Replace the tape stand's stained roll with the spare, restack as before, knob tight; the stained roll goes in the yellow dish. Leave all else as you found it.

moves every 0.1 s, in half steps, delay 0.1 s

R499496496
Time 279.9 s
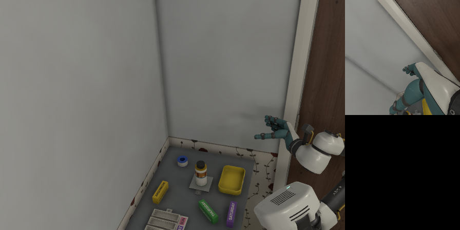C535 R564687487414513550550499586096t515488623i521606624m504606625r487607622l472604602e656719465

R501494496
R501486496e497496511
R502478493e499484511
R504468493501500502500e500472515
R502464493e499464519
R501454496e501452518
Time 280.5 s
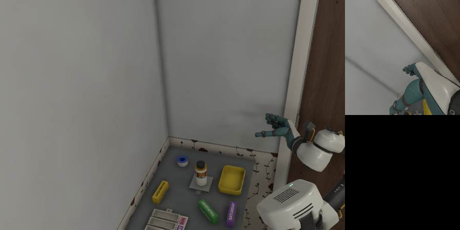C535 R565684487414512550550499586096t515488623i521606624m504606625r487607622l472604602e657716465

R501448496e503442512
R500440494e510432499
R500440494e512428492
R498444494e508434500
R496452495e503444512
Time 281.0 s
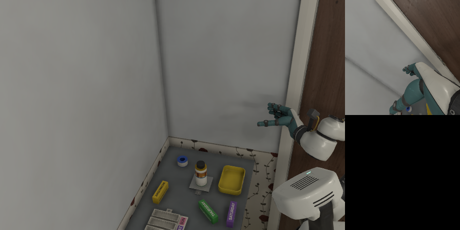C535 R566672487414512550550499586096t515488623i521606624m504606625r487607622l472604602e660700463

R497454497e500446515
R497452497e503444510
R496450495e504442505
R496452495e503444510
R496450495e502442508
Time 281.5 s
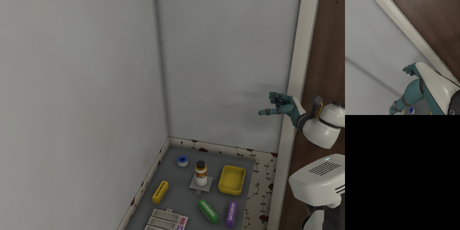C535 R566661487414512550550499586096t515488623i521606624m504606625r487607622l472604602e662684463

R497450497e504440505
R497450497e503442503
R494452495e502446506
R494454495e500448508
R494454495e500446508
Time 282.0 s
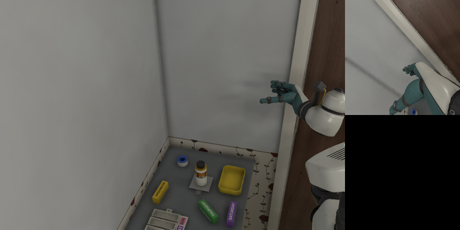C535 R566649487414512550550499586096t515488623i521606624m504606625r487607622l472604602e664669461

R494450495e502444506
R494450495e502444506
R495448497e501442504
R494452495e500448506
R493450498e501444504
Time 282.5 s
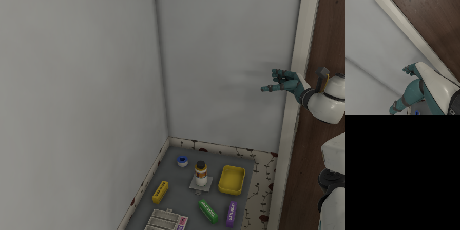C535 R566638487414512550550499586096t515488623i521606624m504606625r487607622l472604602e666653459

R493452496e500448506
R493452496e500448506
R493454496e499452511
R493452498e499452511
R495452497e498454509
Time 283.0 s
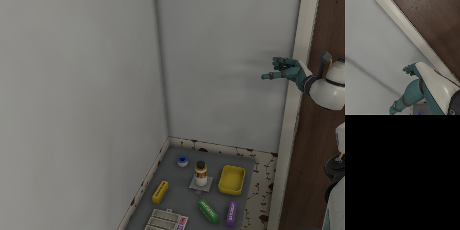C535 R565627487414512550550499586096t515488623i521606624m504606625r487607622l472604602e666638458

R494454495e500454506
R494456495e498454509
R493454496e497456511
R493452496e498456513
R493450498e497454511
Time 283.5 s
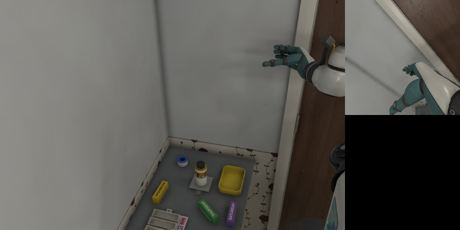C535 R565617487414512550550499586096t515488623i521606624m504606625r487607622l472604602e667625457

R493452496499500498500e498456513
R493454496e496458516
R493456496e496462522
R493464496e494472529
R493470496e495482525
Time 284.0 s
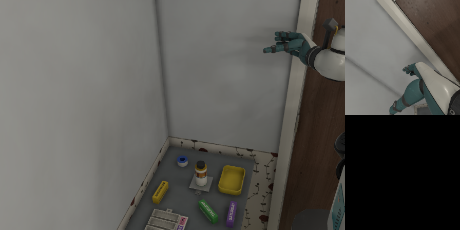C535 R565606487414513550550499586096t515488623i521606624m504606625r487607622l472604602e667612457

R494480495e497492518
R494486495e499502511
R494492495
hold
hold
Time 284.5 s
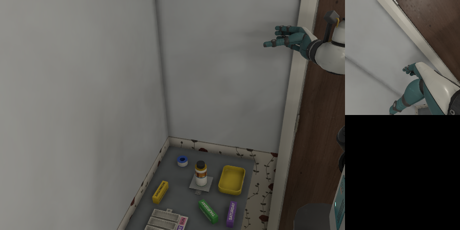C535 R565602487414513550550499586096t515488623i521606624m504606625r487607622l472604602e666608458

hold
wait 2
Ri501500500r500489501l500498501
Ri502500500m501500500r500458494l502476507
Ri502500500m502500500r502437467l506446496
Rm502500500r503450448l507439468
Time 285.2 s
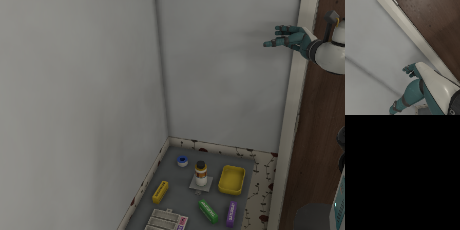C535 R565602487414513550550499586096t515488623i522605624m504606625r487590622l472597606e666607458

Rl505462455
Rl501489465
Rl500500486
Rr500500495l501500495
Rl501501496
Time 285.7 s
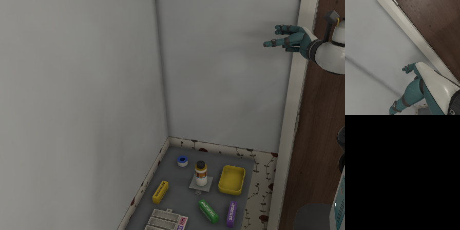C535 R565602487414513550550499586096t515488623i523606624m506606625r490540571l478538563e666607458

R493496496r500501497l500501497
R488498495498498499500
R482502497498496499500
R476504497495492497500
R470508496493490496500
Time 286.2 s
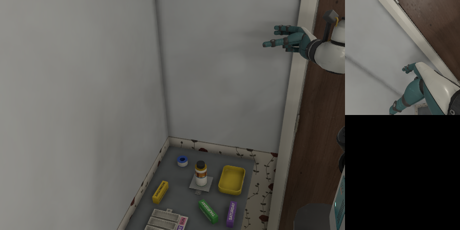C535 R564602487414514549549500587096t515488623i523606624m506606625r490540566l479539560e666607459

R466510498491490497500
R463512496489488497500
R459512495486486496500
R455516495484484496500
R448520494484482494500
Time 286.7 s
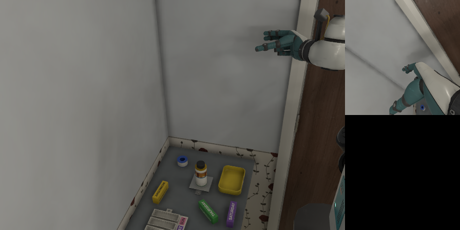C535 R557606487410520539541506591096t515488623i523606624m506606625r490540566l479539560e662609465

R446522493482480495500
R443524492480478496500
R441526490478478496500
R436530490476476497500
R434532488474474497500
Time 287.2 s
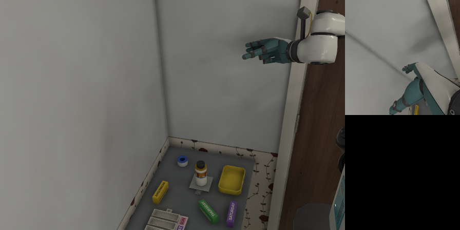C535 R545613486406528519526520595096t515488623i523606624m506606625r490540566l479539560e654613475

R431534487472474498500
R431536487470474498500
R431536487468474499500
R431538485466472500500
R431542487465474502500
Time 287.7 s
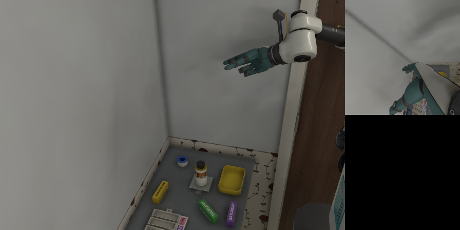C535 R530622482405531491506542591096t515488623i523606624m506606625r490541566l479539560e643621486

R431544487461474503500
R432546489460474506500
R433548493458478506500e445590531
R431552493457480509500e449594524
R433554499453484512500e454582514
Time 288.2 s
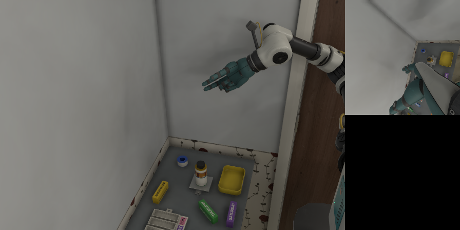C535 R515634479410521462486569571096t515488623i523606624m506606625r490541566l479539560e629640495

R433556499448490515500e455600509
R431558506441498520500
R432550510431510527500
R438534510424522531500
R454510505424528531500
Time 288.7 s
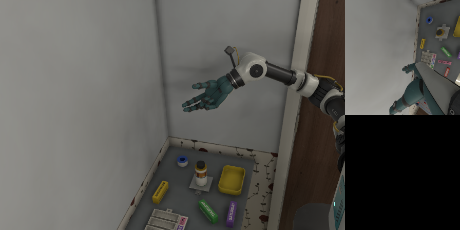C535 R499647480412487455471590532096t515488623i523606624m506606625r490541566l479539560e618664496

R468488499428526532500
R483474492434522532500
R492464488436516531500
R499458484437510533500
R503452482437506535500
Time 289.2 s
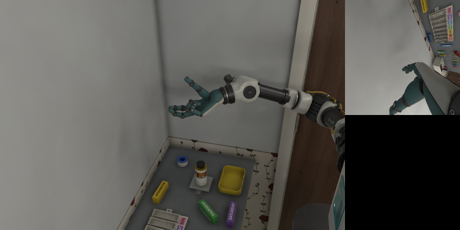C535 R492644481415448493449585484096t515488623i523606624m506606625r490541566l479539560e616676493

R511450480434500538500
R517446478433494543500
R523444479430488546500e497528490
R532438480427482551500e494532485
R539436484425476556500
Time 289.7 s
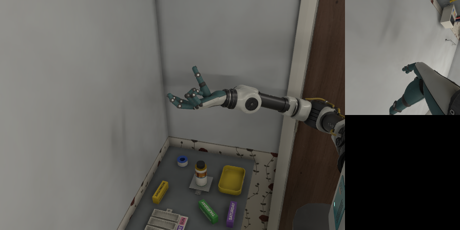C535 R496632480435429528429544446096t515488623i523606624m506606625r490541566l479539560e616681491

R548440492425472562500
R555444502426470566500
R562454513429470569500
R566464524433470570500
R569478536434472574500
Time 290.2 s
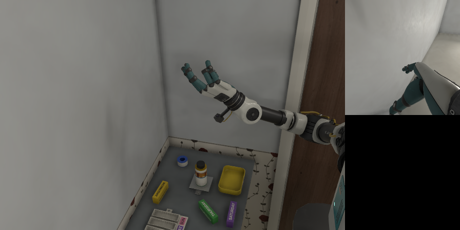C535 R509619482460432562442466426096t515488623i523606624m506606625r490541566l479539560e611693485

R569494548436476573500
R570514561437480575500
R563536571436490571500
R552564578432498566500
R534590580430508552500
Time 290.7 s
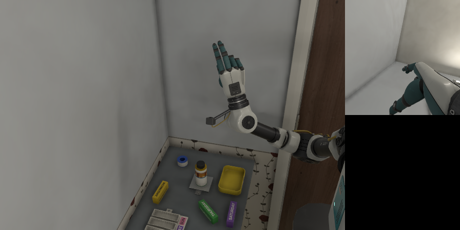C535 R526620496480457588495411455096t515488623i523606624m506606625r490541566l479539560e603707474

R514610575430514538500
R496624564430516523500
R482640551427516513500
R470646534426514503500
R460646514428510496500
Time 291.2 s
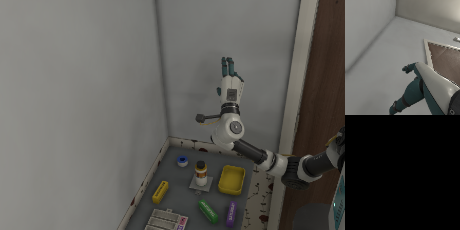C535 R530650514495511599522403512096t515488623i523606624m506606625r490541566l479539560e589718456

R453648495429504492500
R447650476430500488500
R442650461429494486500
R438648445428488484500
R438640437430480483500
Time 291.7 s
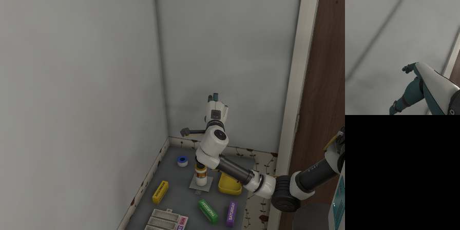C535 R519689512502565576516425564096t515488623i523606624m506606625r490541566l479539560e576722437

R445622435439476485500
R453606441449476488500
R461588447457476490500
R467576451464476492500
R472564456469476495500
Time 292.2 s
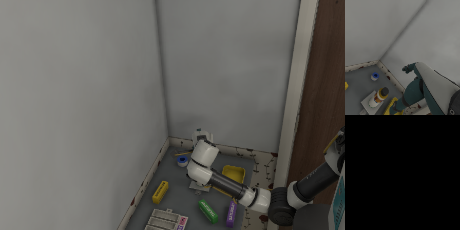C535 R506720496503593537494463593096t515488623i523606624m506606625r490541566l479539560e570722426

R478556461472478498500
R481548464475480499500
R482542468477482501500
R485536471481484499500
R488530474485484500500
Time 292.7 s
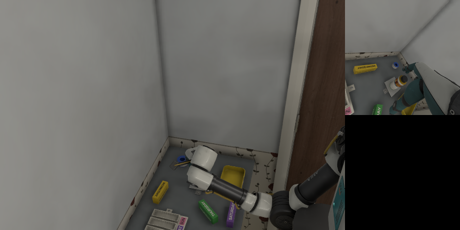C535 R500735486501599515475486596096t515488623i523606624m506606625r490541566l479539560e571723423

R491528476485486500500
R491522478488488501500
R492518481490492501500
R495512485492492500500
R497508488494494500500
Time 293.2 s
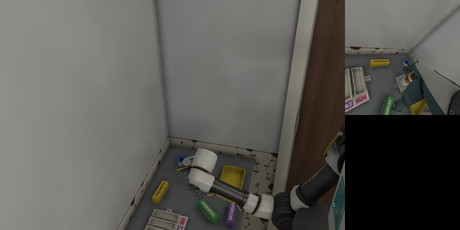C535 R497742480500600503465497594096t515488623i523606624m506606625r490541566l479539560e573723422

R499504490496496501500
hold
R501498496
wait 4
R501494496
hold
